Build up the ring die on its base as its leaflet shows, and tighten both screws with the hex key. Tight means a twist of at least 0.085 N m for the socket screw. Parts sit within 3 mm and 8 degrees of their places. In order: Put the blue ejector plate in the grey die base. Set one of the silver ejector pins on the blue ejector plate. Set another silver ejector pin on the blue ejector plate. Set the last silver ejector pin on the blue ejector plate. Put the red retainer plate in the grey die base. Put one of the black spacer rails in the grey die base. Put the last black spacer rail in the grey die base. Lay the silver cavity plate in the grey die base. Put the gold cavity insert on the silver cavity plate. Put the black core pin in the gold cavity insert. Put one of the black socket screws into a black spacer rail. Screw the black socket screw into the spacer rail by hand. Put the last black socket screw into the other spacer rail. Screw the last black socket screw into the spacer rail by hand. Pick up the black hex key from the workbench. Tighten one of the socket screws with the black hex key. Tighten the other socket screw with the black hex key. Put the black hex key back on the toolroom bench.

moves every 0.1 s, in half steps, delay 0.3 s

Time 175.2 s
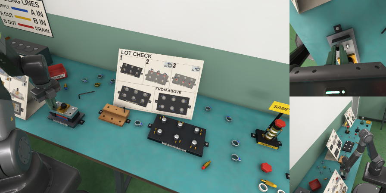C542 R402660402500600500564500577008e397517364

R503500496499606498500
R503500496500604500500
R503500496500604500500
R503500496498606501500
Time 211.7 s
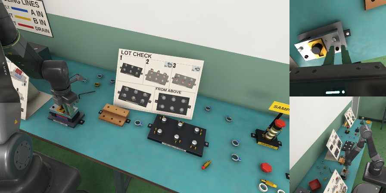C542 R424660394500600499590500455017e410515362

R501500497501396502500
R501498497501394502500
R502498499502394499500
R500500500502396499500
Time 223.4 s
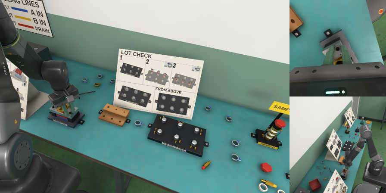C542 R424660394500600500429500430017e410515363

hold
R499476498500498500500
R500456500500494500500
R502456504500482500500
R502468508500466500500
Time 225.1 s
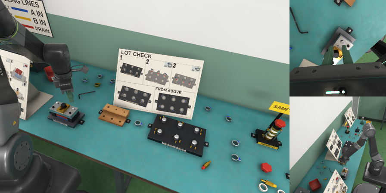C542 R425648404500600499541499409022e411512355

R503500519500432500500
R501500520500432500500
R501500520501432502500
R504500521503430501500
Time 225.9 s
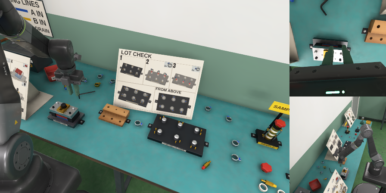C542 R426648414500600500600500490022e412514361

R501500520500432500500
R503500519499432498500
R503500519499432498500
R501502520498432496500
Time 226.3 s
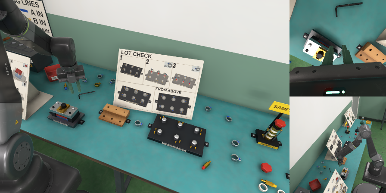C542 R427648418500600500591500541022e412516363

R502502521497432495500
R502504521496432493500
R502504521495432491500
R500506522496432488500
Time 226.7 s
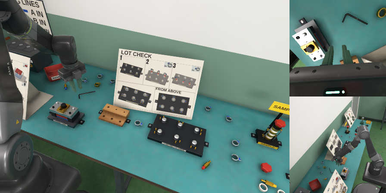C542 R427648423502600499559500581022e412517367

R501508524498434483500
R501510529501436479500
R500512531504438473500
R498514532506442468500
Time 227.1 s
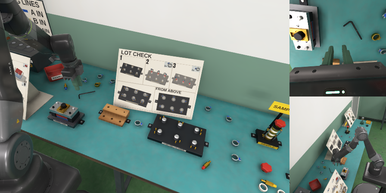C542 R427650428511599499511500599022e410520371

R497516533512448465500
R496518536516454465500
R494520532520460468500
R492524529520464474500
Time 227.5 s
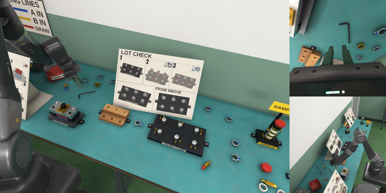C542 R427653436531595510466501594022e404523375

R491528527518468478500
R491542522516474483500
R492554515514480488500
R495554507509490495500
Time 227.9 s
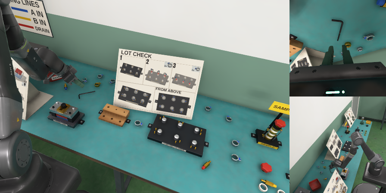C542 R426658443545583533439501580022e402528381

R496546502
R499526498
hold
hold
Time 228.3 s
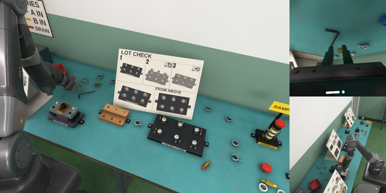C542 R424669447547576545430501572022e404537391

hold
hold
hold
R502498499
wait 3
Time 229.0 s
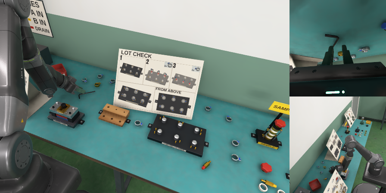C542 R424671446546577545430500572022e405540393

R501500497
R503504496
R502506495
R502508495
R502508495
R503510496
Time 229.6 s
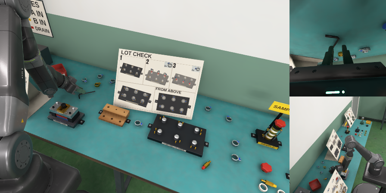C542 R424672446546577545430500572022e405541394

R501508497
R501506497
R501502497
R502502499
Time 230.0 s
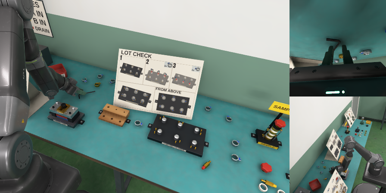C542 R424674446546577545430500572022e405542395

R500504500
R502498499
hold
hold
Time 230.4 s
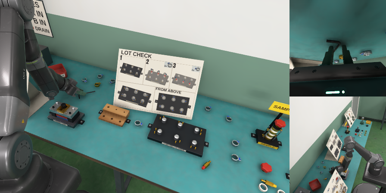C542 R424675446546576545430500572022e405543396

hold
hold
hold
R499498498500500500478
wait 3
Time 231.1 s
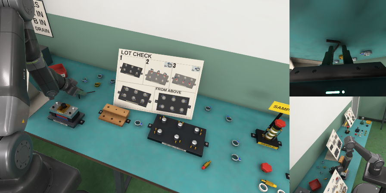C542 R424675446546577545430500572022e406543396

hold
R501500497
hold
hold
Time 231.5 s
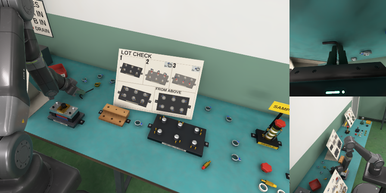C542 R424675446546577545431500572005e405543396

R501476497
R501450497
R501434497
R501432497
R501432497
R501432497498502501500
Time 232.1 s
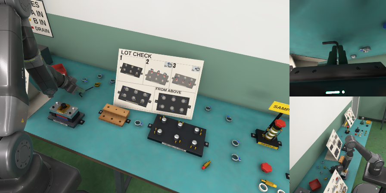C542 R424670446546577545430500572005e405539392

R502434490496500504500
R502436481491500509500
R503444471483500515500
R502454463478500522500
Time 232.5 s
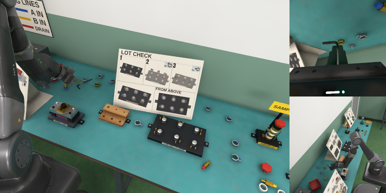C542 R424655446546577544431500572005e404528381

R501464457475500526500
R501474453471498528500
R500482451470498529500
R500486442463498534500
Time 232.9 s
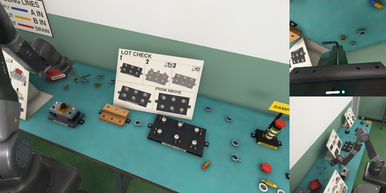C542 R425643441536586535430500572005e404518367

R500488428456498542500
R499488422452498547500
R500488420449498550500
R500490420449498550500
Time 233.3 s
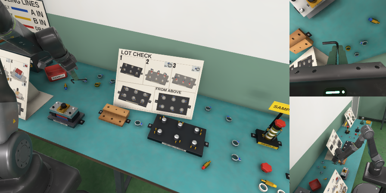C542 R425639430515598515429500571005e408513359

R502488420448496548500
R503488422449496546500
R505492426451498545500
R504500437458498537500
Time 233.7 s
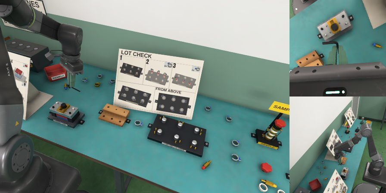C542 R424636413479596480428499570005e417515361

R505508453471498526500
R503518471482498513500
R502530486491500505500
R500530496496500502500
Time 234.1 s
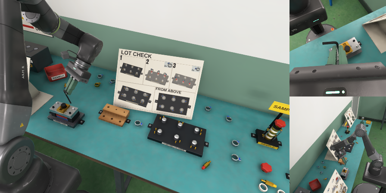C542 R424635398452572451427498568005e426522372

R501520497
R501508497
R501502497
hold
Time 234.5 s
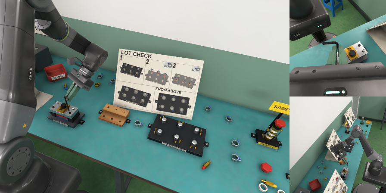C542 R424640395447564444427499568005e429527379

hold
R499500498
R502504499501504497500
R503506501501508497500
R502504499
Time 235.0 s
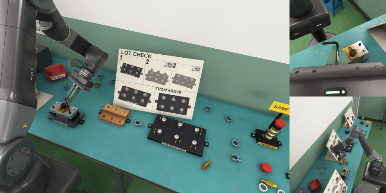C542 R425641395447564444427499568005e429528379

R498504496
hold
R496502497
R499502498
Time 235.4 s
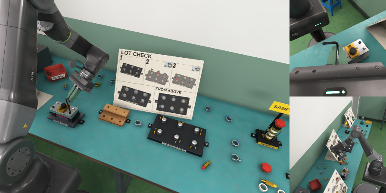C542 R425642395446565446429500571005e430528379

R499504498
hold
R499502498
hold
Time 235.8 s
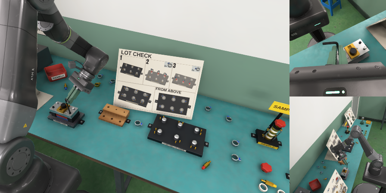C542 R425643395446565446429500571005e430528380

hold
R501500497500500500540
R501500497500500500540
R499500498500500500540
R499500498500500500540
R499500498500500500540
R501500497500500500540
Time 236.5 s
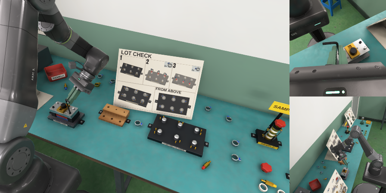C542 R425644395446565446429500571005e430529380

R501500497502500499540
R499498498502500499525
hold
hold
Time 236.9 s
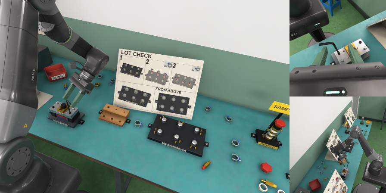C542 R425644395446565446429500571065e430529381

R499500498500502500500
R499498498501514497500
R498498496505526493500
R498496496508538489500
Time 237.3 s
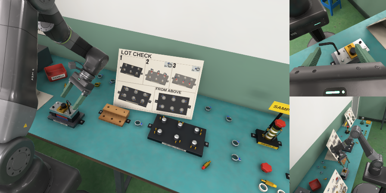C542 R425644395446565447429499571090e430528380

R496496497509548487500
R497496499508554485500
R499496498508558485500
R501496497505558484500
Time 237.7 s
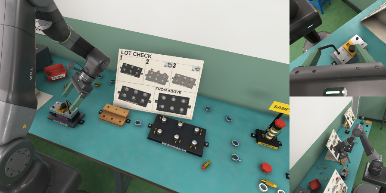C542 R424644395440570462447500585090e432525375

R502494495503558483500
R503494496502556481500
R503494496499556480482
R502496495497556481500
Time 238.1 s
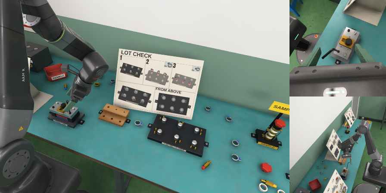C542 R424643394439579492488500599090e432517362

R505496493495558482464
R505494493494558483500
R504494491492554484460
R504496491492546488462
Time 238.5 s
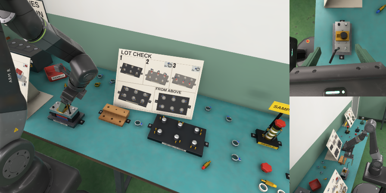C542 R425642393453587515531500595090e427510349

R505496493494538492500
R503498496497522495500
hold
hold
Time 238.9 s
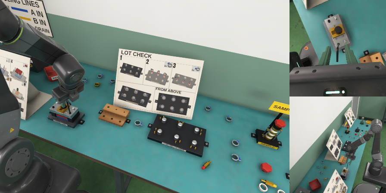C542 R426641392470592525565500576036e420506338

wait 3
R500500500
hold
hold
R498500501497500499500
R497500499497500499464
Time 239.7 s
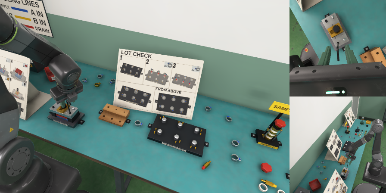C542 R426641392473593526569500572036e419505336

hold
hold
hold
hold
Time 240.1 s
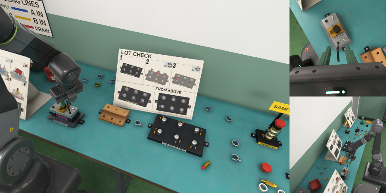C542 R426641392473593525569500572036e419505336

hold
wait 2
R496498502496506496500
R494498505491512491500
R492498506490516489500
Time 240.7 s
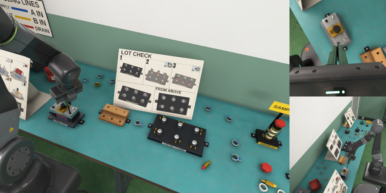C542 R426641392473593525569500572004e419505336

R491498505491522491500
R495500503496528496500
R497500499500534500500
R497500499501538502500
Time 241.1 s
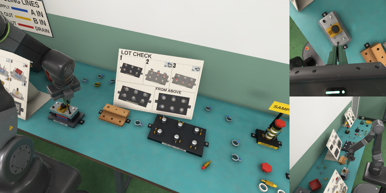C542 R425641393482596521576500565004e416505336

R497500499500538500500
R497500499500536500500
R497500499501536502500
R499500498501538502500
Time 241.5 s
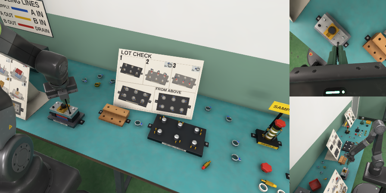C542 R424641393489597523590500544004e414505334

R500500500501536502500
R498500501500528500500
R500500500500520500500
hold
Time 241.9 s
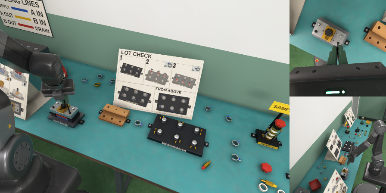C542 R424641393496597526598500518005e413505333

R500500500
hold
hold
R500500500500496500500
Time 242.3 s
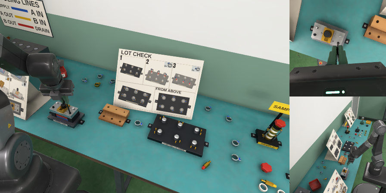C542 R424641393498597526600500508005e412505333

R500498500500488500500
R500486500500490500500
R496476500500492500500
R484476504501488502500
R473486509500482500500
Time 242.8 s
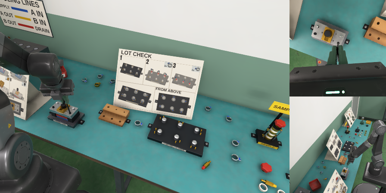C542 R424641393497597525599500513005e412505333

R459494516500472500500
R445498519500462500500
R439500522500458500500
R441500521501458502500
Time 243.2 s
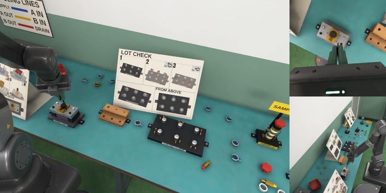C542 R419637395494597525597500524004e412504328

R451500518501464502500
R464502514500474500500
R479506511500484500500
R490510507501492502500
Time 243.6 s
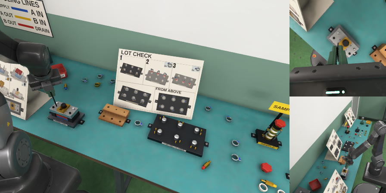C542 R407637399487597522585499552004e410504332

R497508504
R500502500
hold
hold
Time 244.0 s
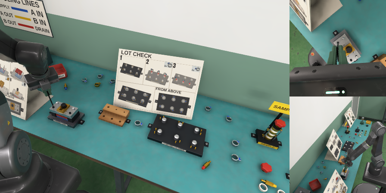C542 R402638402484597521579500561004e408505336

hold
R501502497
R501506497498498501500
R501506497
R500504500
R499504498
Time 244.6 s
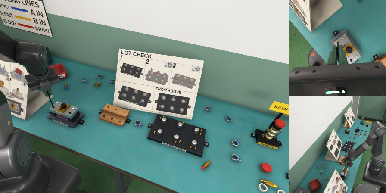C542 R402639401484597521579500561004e408506336

hold
R502502499
R502504499
R500504500
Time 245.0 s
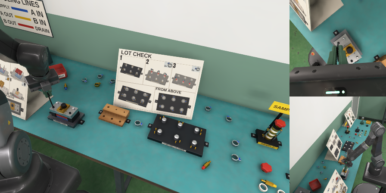C542 R402640401484597520579501562004e408506338

hold
R500502500
hold
hold
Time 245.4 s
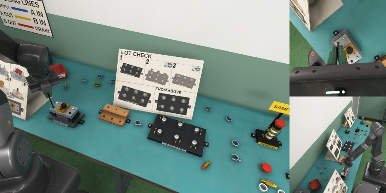C542 R402641401484597520579500562004e407506339

R499500498500514500500
R499500498500528500500
R499500498500534500500
R499500498501534502500
R499500498501534502500
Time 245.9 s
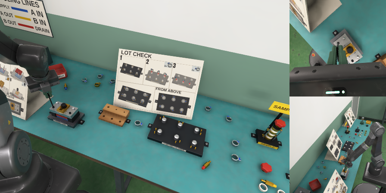C542 R402641401486597521583500556004e407506339

R499500498500536500500
R499500498500536500500
R499500498500536500500
R499500498499536503500
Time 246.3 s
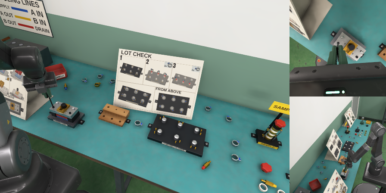C542 R402641401491597524594500533004e406506338

R499500498499534503500
R499500498500526500500
R499500498500518500500
R500500500500510500500
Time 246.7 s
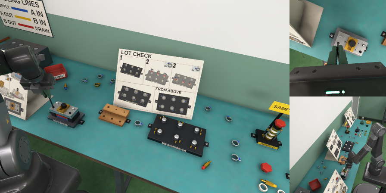C542 R402641401497597526600501507005e404506337

hold
hold
R500500500500502500540
R502500499500502500540
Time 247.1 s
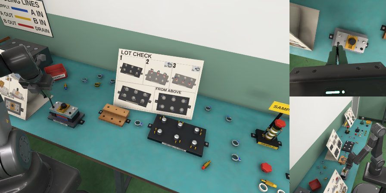C542 R401641401500597526600500497005e404506338

R502500499500502500540
R502500499500502500540
R500500500500502500540
R500500500500502500540
R502500499500502500540
R502500499500500500540
R502498499500500500540
